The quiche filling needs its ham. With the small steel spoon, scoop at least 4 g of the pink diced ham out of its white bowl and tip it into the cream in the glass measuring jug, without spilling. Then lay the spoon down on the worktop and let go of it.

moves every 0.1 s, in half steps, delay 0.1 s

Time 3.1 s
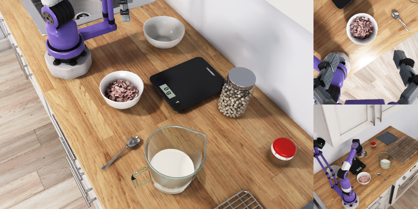C550 R489612416512599488498488401082

hold
R500506494
R501514485503500501500
R502530468503498503500
R503548451505496503500
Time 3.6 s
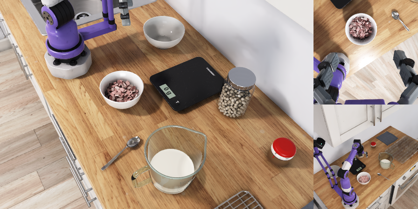C550 R489614413511599489499489401082

R502550447505494503460
R499536458505492503460
R498526467504492501460
R499524471504492499477
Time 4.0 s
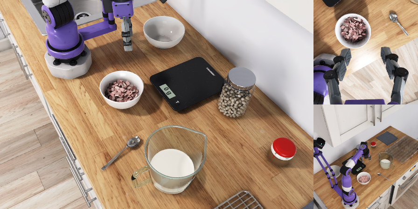C550 R489624403510599494504494400041

R499526471504492501500
R498536463504488501500
R497554446508478499500
R495570432511472496500
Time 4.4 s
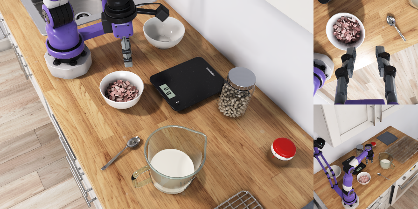C550 R489632395510599499513498401031

R492576429513468494500
R491576432512466492500
R489576434511466488500
R488576437508464487500
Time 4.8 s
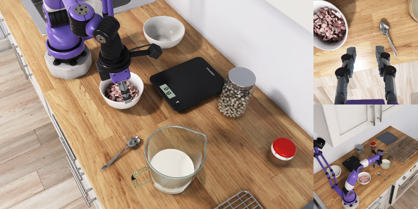C550 R487649380514598513537507407031

R487578439506464486500
R486578444503466484500
R484574451501468483500
R486562458499472484500
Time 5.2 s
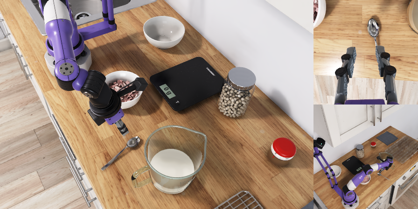C550 R484666368520595522561506421031

R491542471496480489500
R494524483498488494500
hold
hold
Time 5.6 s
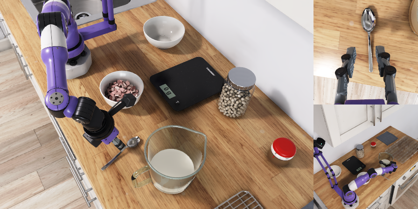C550 R482675363524594525571500429031

hold
R499500498500500500500
hold
hold
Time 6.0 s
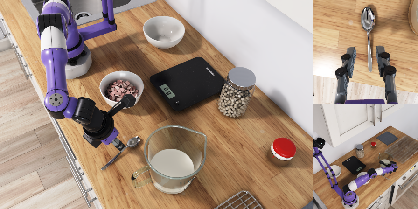C550 R482674363524594524571500429031

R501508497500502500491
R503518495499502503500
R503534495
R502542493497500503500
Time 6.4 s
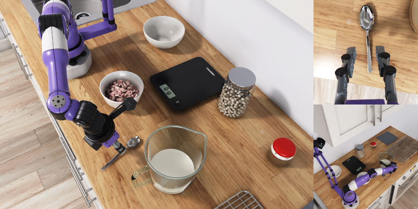C550 R482677362523594524570501429031

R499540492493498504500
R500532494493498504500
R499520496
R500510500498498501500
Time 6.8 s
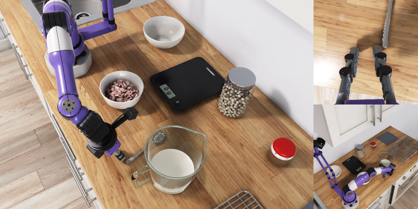C550 R482686361521595521571501429022

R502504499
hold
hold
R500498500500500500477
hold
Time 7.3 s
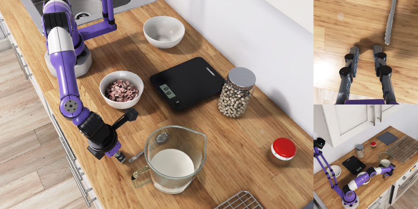C550 R482687361521596521571500430022

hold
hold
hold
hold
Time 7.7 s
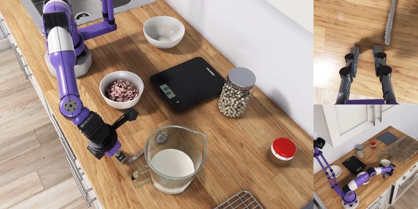C550 R482686361521596521571500430019

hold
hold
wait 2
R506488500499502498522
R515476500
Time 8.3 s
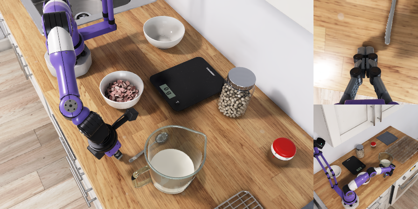C550 R482686361521596521571500430000

R530474501500504494500
R540482502501508491500
R545494502503508489500
R543504503503506489500
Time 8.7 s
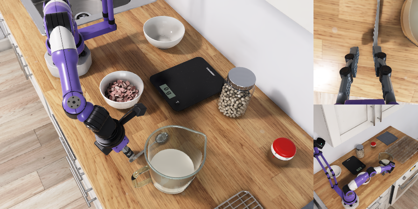C550 R490681361526594520568497427022

R532516502501506491500
R517524501
R506522500
R502514499
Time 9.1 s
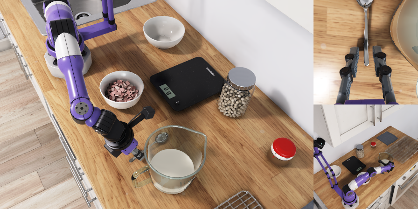C550 R495685361531593520566494425022

R499506498
R500502500
hold
R500500500500500500485
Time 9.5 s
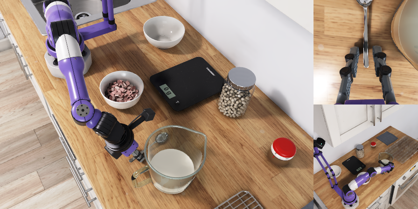C550 R495686361532593520565494425022

hold
hold
hold
hold
hold
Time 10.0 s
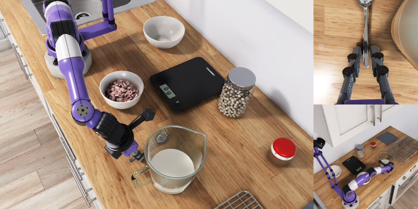C550 R495686361532593520565494425007

R500502500
hold
hold
R497502503497504497500
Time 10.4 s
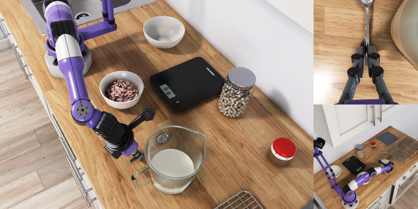C550 R495686361532593520565494425004

R491500505494508496500
R482500510488512495500
R476498512483516493500
R469498516478522490500
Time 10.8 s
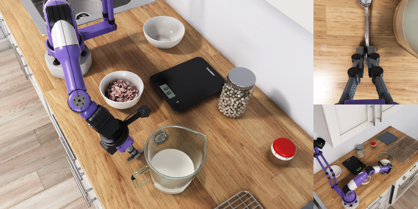C550 R493686363537592511559486421004

R466498517474524492500
R462498521473524494500
R463498522473526494500
R467498521475524493500
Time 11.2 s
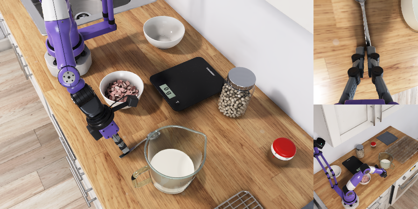C550 R485685367543589485543466416004

R472498517478520497500
R484500509
R497500503498502501500
R500500500500500500500
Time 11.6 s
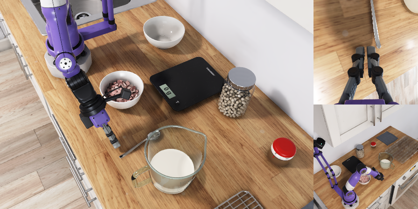C550 R480685369542585469532454417004

hold
hold
R504494499506498498500
R510488499512494498518
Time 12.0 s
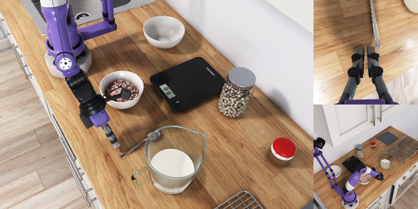C550 R480685369542585469532454417004

R516486499520488498500
R523486499527484498500
R525488498530482496500
R527490498532482496500
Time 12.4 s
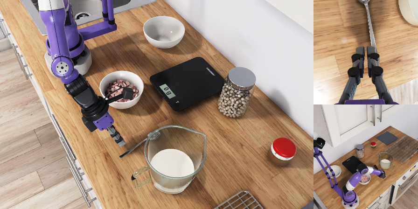C550 R485682369546588488540468414004

R527492498532482496500
R528496497532482496500
R528500495532482496500
R524502496530484495500
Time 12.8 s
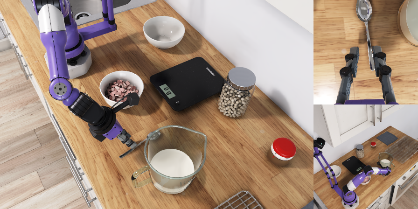C550 R491680369548586517551489415022

R518502496522488495500
R510504499514492498500
R504504501506496500500
hold
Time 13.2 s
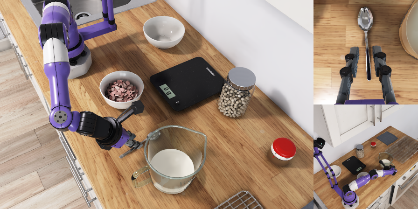C550 R494681368546582533558500419022

hold
hold
R501506497
R501514497499498498500
R502520499
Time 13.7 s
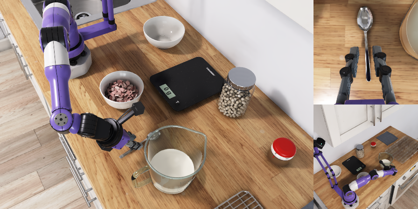C550 R494682368547582534558500419022

R500522500
R500518500
R500510500
hold
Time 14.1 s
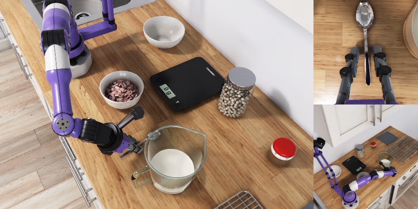C550 R494686368547582534559500419022

hold
hold
R499500498500500500478
hold
hold
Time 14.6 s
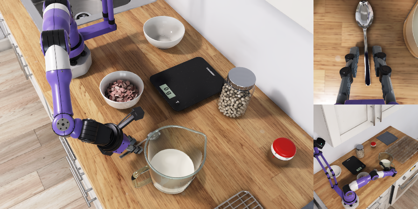C550 R494686368547582534559500419022

hold
hold
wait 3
R501494502499500503500
R499484504497500505500
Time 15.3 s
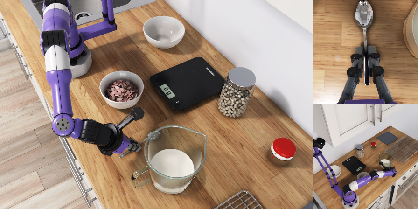C550 R494686368547582534559500419006

R492466509493502511500
R488450514489502518500
R480442523488504527500
R474442531488508533500
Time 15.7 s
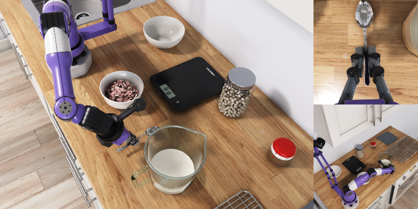C550 R493679370540587529558500419006

R471442539484508535500
R465442543482508535500
R462444546482510535500
R462446546481510531500
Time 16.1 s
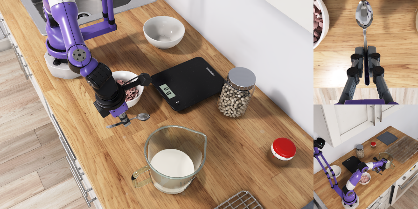C550 R486667378518597515552503415006

R463452548480510530500
R463458548479508528500
R461466548481504527500
R460476551481500527500
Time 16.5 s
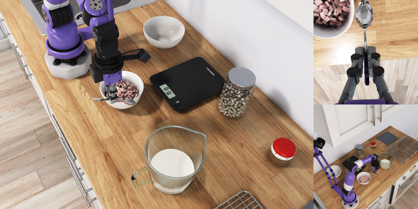C550 R477656388497600498545500411006

R460486551482494529500
R461494548485488530500
R468498538492488526500
R480498523495492518500
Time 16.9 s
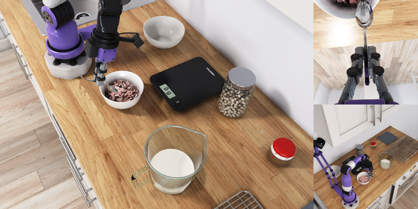C550 R468652399478596484549497413006

R491500511497496509500
hold
hold
hold
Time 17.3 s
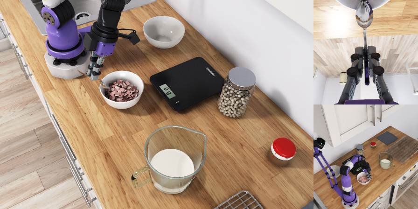C550 R465652402470593480553499415006

R502508499502502499500
R504516501504506501500
R508530504509510501500
R510540505512512498500
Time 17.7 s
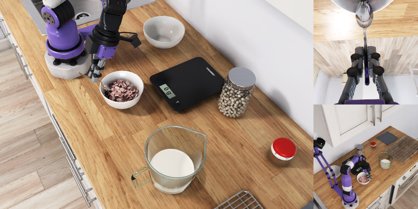C550 R466655402469594483550501414006

R512544505513512496500
R513542506512510492500
R518538511512504486500
R524534515514500479500
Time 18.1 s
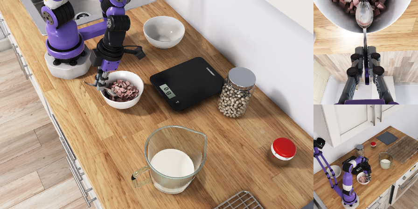C550 R469664404472596495543508410006

R524528515517500474500
R521520512518500471500
R515516508519500469500
R510514505519500467500
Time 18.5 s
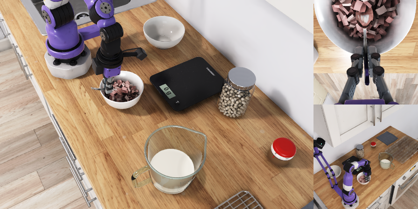C550 R474670407491599508545511412006

R509510508519502467500
R511508507519500469500
R505502503520500470500
R497494499520500470500
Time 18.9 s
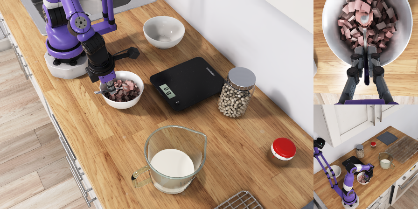C550 R476672408515596522548513413006

R489488493517500469500
R482484489517500469500
R482488489518500471500
R484492490518498471500
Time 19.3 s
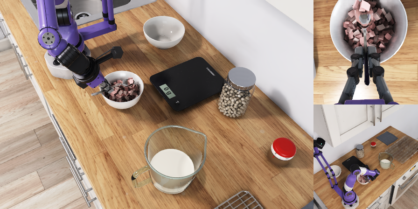C550 R473670406537586535550513415006

R487492494517498474500
R490490495514500479500
R494492496508500487500
R497494497506500492500
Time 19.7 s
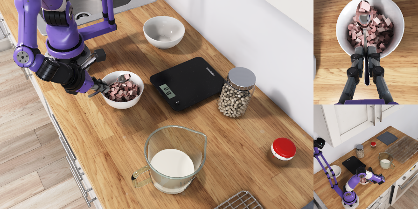C550 R470668405551573544553513416006

R497496499
hold
hold
hold
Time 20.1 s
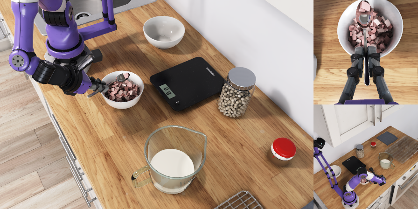C550 R470667404553571546554513417006

hold
hold
R503498497503502501500
R508496491503506503500
R513492483503510501500
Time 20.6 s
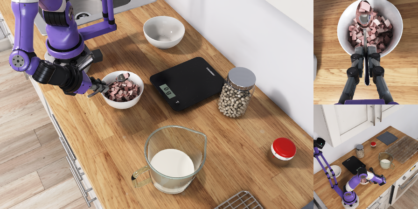C550 R470667404553571546553515416006

R519488475498516501500
R524484465496522499500
R530480455494530500500
R537474446493538498500
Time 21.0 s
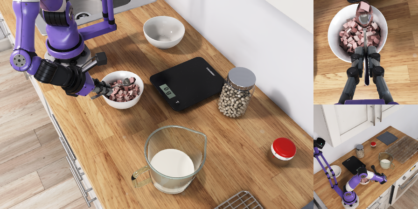C550 R474664399557572539543514411006

R543468438493546498500
R546466433493550498500
R546466426496554499500
R545470425497556499500
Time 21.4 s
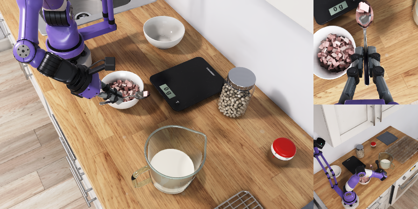C550 R483658386566573516512510401006

R545474425497556499500
R541484426496554499500
R539494426491550499500
R535500432473530502500
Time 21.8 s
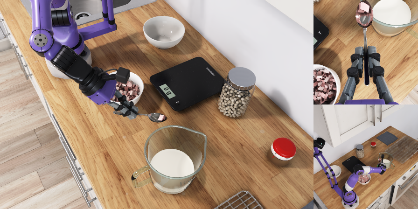C550 R493653369567573487472509404006

R528502443455508510500
R521498453443490518500
R515496462438478524500
R509494470438474529500
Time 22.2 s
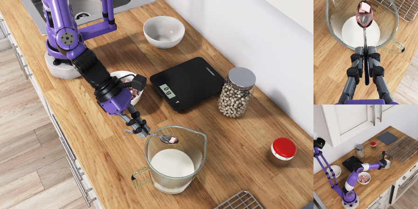C550 R500653357560569460464479409006

R507496475439474532500
R506496479442474536500
R507496483445476539500
R508496485446476541500
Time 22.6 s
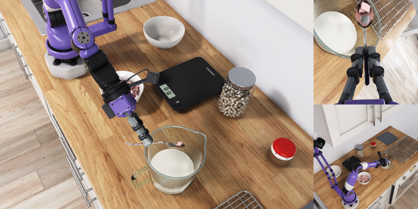C550 R502652351555560442491435424006

R507498489448476540500
R506500494450476541500
R506500494452478545500
R509500495454478546500
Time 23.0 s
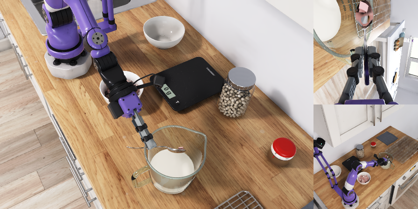C550 R503651348549550429527414457006

R510502499456478546500
R511504501458480545500
R509504501462482544500
R506502500471488533500
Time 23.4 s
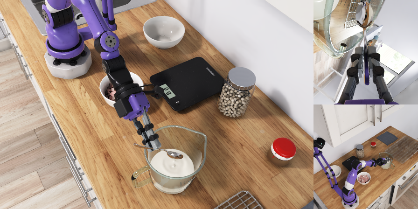C550 R506652347546541421561421494006

R504502501481492521500
hold
R500500500499498503500
hold
